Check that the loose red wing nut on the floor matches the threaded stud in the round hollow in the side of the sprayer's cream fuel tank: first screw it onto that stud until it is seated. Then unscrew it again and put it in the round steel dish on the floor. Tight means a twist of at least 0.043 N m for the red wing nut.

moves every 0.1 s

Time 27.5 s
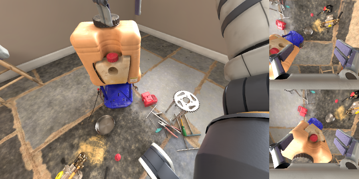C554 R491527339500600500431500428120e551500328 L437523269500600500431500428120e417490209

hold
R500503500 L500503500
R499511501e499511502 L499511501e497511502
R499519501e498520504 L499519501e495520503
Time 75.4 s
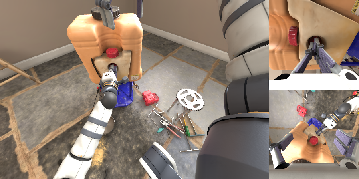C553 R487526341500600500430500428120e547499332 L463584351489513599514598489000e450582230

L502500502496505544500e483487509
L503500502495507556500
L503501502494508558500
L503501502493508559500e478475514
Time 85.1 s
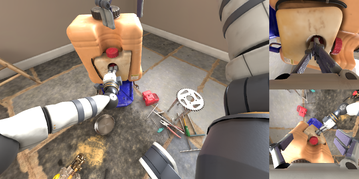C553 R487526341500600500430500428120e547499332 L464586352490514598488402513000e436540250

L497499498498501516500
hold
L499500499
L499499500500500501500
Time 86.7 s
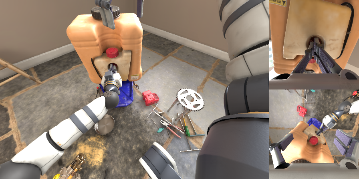C553 R487526341500600500430500428120e547499332 L465584351489517598406529484000e434563239

L499497501506491444500
L498498501507490444500
L498498500507490444500
L498499500507490444500e525526487
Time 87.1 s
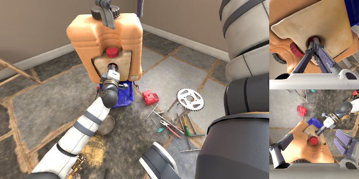C553 R487526341500600500430500428120e547499332 L464583351489518598458588479000e440574234

L498499500506490444500
L498500501506491448500
L498500503504494467500
L500500504502498490500
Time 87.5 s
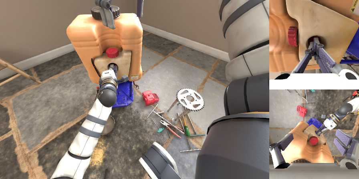C553 R487526341500600500430500428120e547499332 L463583352490518598517597484000e449580231

L501500503499503520500e495494505
L502500503496507544500
L503500502494510556500e476480511
L503501502494511558500
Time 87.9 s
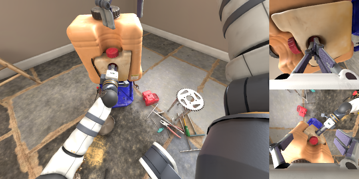C553 R487526341500600500430500428120e547499332 L463583352488517598461590479000e444577233

L503501502494511558500
L503502502494511559500
L502503502493511559500e483470515
L501503502493510558500
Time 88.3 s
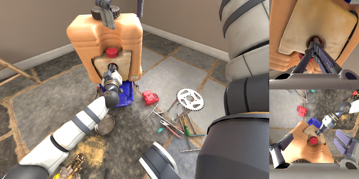C553 R487526341500600500430500428120e547499332 L465584352489516598406531484000e436566238

L500504502493510558500
L499504502493510559500e494468515
L498503502493510559500e497469514
L497503502494510559500
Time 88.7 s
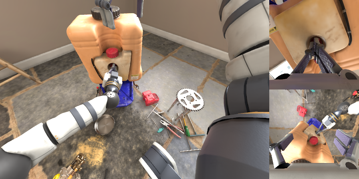C553 R487526341500600500430500428120e547499332 L465585352489516598412453498000e433554244

L497502502494510558500
L495502502494509559500
L494501502494509558500e509469513
L494501502494508555500e511471511
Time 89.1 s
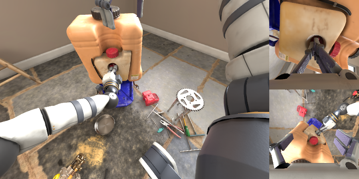C553 R487526341500600500430500428120e547499332 L464586352490516598473405512000e435542249

L495500500496505537500e507480507
L497499498498502516500
L498500498
hold
